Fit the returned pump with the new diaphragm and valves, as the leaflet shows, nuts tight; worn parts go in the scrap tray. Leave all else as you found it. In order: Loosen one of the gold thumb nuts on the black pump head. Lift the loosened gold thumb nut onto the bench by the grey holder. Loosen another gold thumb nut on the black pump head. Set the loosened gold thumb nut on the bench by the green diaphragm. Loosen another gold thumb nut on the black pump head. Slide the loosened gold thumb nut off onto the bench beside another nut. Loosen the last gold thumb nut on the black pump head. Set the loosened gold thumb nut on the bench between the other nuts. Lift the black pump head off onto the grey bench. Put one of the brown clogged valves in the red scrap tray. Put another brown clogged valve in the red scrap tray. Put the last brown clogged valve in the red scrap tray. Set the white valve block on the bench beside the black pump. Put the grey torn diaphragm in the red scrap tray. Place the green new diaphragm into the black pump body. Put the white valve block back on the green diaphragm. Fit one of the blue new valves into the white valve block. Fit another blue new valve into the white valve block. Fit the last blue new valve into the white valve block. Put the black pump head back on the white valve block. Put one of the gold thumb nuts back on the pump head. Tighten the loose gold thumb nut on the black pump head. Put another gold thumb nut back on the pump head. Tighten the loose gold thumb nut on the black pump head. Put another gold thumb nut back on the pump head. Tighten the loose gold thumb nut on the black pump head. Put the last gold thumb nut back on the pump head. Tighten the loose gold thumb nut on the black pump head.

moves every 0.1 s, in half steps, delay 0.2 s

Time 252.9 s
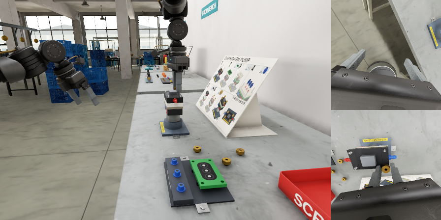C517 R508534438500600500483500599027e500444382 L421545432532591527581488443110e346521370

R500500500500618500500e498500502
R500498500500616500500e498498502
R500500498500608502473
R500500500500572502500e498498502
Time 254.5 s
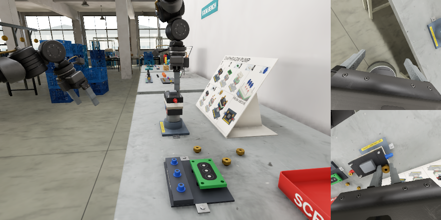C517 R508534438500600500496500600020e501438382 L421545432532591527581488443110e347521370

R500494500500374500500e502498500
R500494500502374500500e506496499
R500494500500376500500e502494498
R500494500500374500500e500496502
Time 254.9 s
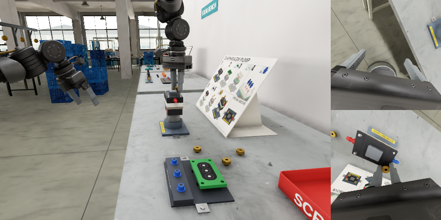C517 R508534438500600500420500560020e501437383 L421545432532591527581488443110e347521370

R500494500502374500500e505496497
R500496500500374500500e500498500
R500500498500374500500e502502502
R498500500500374500500e502500502
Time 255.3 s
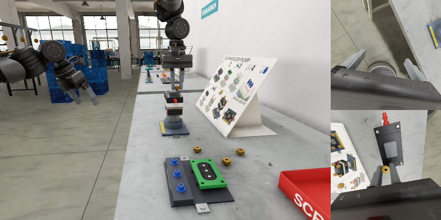C517 R508533439500600500403500477020e502436382 L421545432532591527581488443110e347521370

R500498500500382500500e500496500
R498500498500422500500
hold
hold
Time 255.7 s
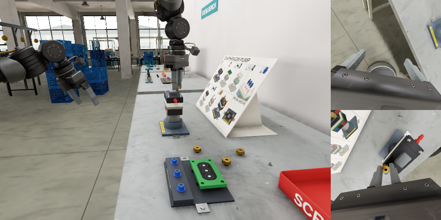C517 R508533438500600500455500410020e502435382 L421545432532591527581488443110e347521370

R500500502500500500500
hold
R500500500
R503486496500502500500
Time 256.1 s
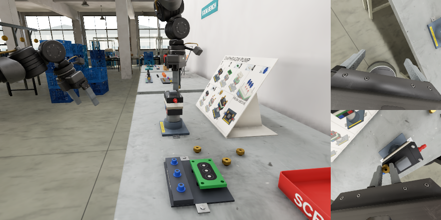C517 R508533438500600500468500405020e502435382 L421545432532591527581488443110e347521370

R503464493500508500500
R513456472500528500500
R529470442500556500500
R544490417500580502500
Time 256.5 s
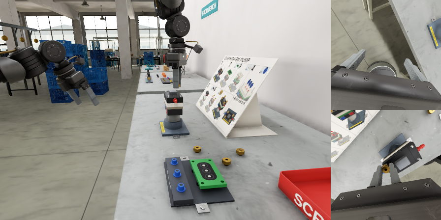C517 R508530438500600500466500406020e503432382 L421545432532591527581488443110e347521370

R551508400500596502500
R554524394500602502500
R552536396500602502500
R549546401498598502500
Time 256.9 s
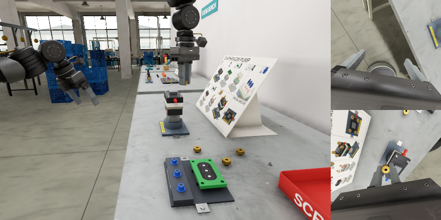C517 R516527423500600500424500435020e522430368 L421545432532591527581488443110e347521370

R546556405498596500500
R546564407498592500500
R545568411500588500500
R548572409500588500500
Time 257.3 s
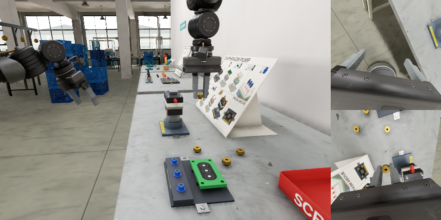C517 R527536403500600500400500500020e536439350 L421545432532591527581488443110e347521370

R546572409500590500500
R545570411500588500500
R543568412500588498500
R543568414500586498500
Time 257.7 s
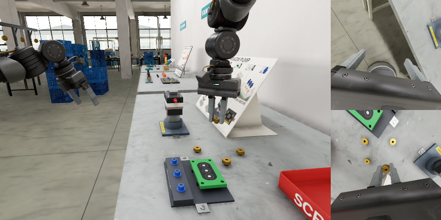C517 R536551384499600500419500559020e543450333 L421545432532591527581488443110e347521370

R541564420500580500500
R535552431500566500500
R523534453500546500500
R513518474500526498500
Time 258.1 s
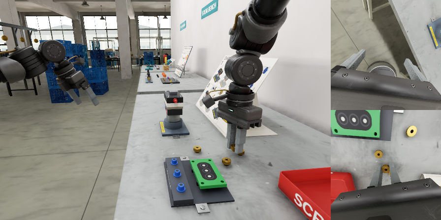C517 R545564367500600500467500594020e544459318 L421545432532591527581488443110e347521370

R504508491
R500504498500502500510
hold
R500500500
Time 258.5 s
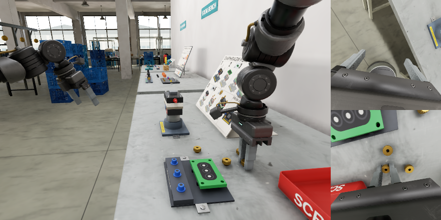C517 R549569360500600500489500599020e544462313 L421545432532591527581488443110e347521370

R500500500500500500500
hold
hold
hold
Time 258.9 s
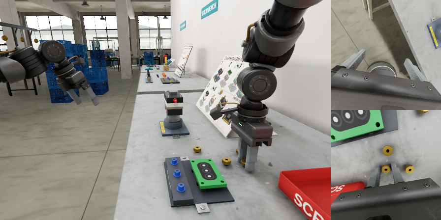C517 R549570360500600500489500599030e544462313 L421545432532591527581488443110e347521370

hold
R498474502500502500500
R492450509500506500514e513468494
R477440534500522500500
R458444561500540500500
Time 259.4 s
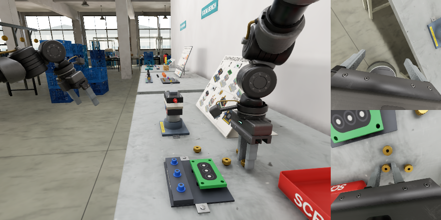C517 R549567361500600500490500600030e544461312 L421545432532591527581488443110e347521370

R445442585500554500500
R440442594500560500500
R440442594500562500500
R438442592500562502500e481472590
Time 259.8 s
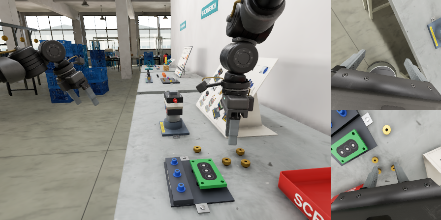C517 R540555374500600501520499598044e545457318 L421545432532591528581488443110e347521370

R438440592500562502500e479450600
R438440594498564500500e473438603
R438442592498564500500e465440599
R438440594500564500500e457438598
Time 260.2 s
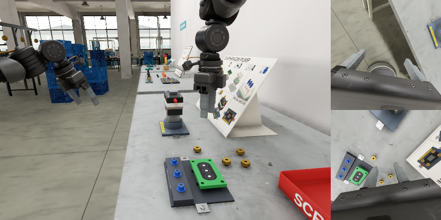C517 R527543392500600501559500580044e541452335 L421545432532591528581488443110e347521370

R438442592500562500500e447440596
R438442590500562500500e440442594
R441444589500560502500e435442587
R446452583500556502500e433452575
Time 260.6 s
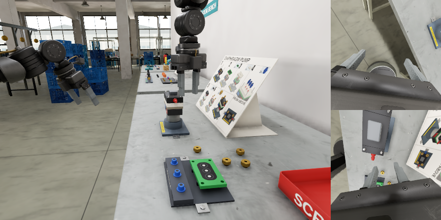C517 R514531411501600500588499547044e532440356 L421545432532591527581488443110e346521370

R460482562500542500500
R475518538500526500500
R489548514500512500500
R497558504
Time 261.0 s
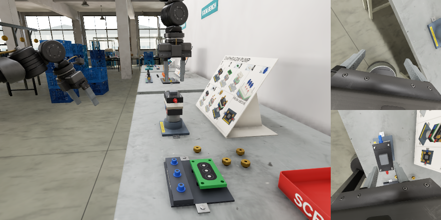C517 R504524426500600500599500514044e519431371 L420545433532591527581488443110e346521370

R500548498
R500528500502500500460
R500512502502500500460
R500504500500500498460
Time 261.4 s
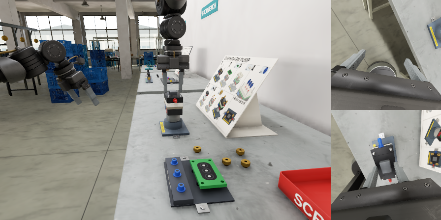C517 R504534427500600500599500511044e515438374 L421545432532591527581488443110e347521370

R500500498500500498462
hold
hold
hold
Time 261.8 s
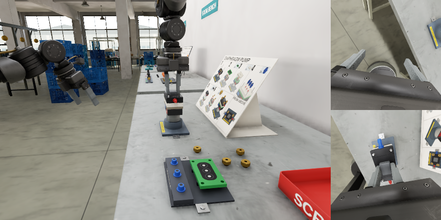C517 R504535427500600500599499510027e515439373 L421545432532591527581488443110e347521370

R500500500
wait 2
R500474500
R500448500
R507428497
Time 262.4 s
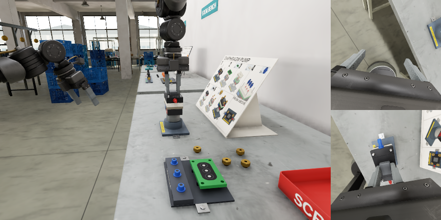C517 R504535427500600500599500510027e515439373 L421545432532591527581488443110e347521370

R514432492e516440489
R544450482e528446481
R573480469e539470467
R590518452e550502450
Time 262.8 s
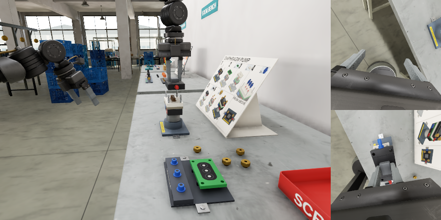C517 R506522426501600501599499510027e518431372 L421545432532591527581488443110e347521370

R592548442e550522450
R577576437e544552449
R555594437e534562451
R534606439500500500500
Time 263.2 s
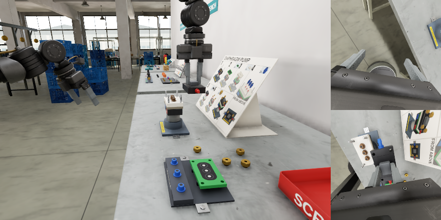C517 R524527417500600500599500510027e527429363 L421545432532591527581488443110e347521370

R523610441
R519610444
R518604446
R514580458
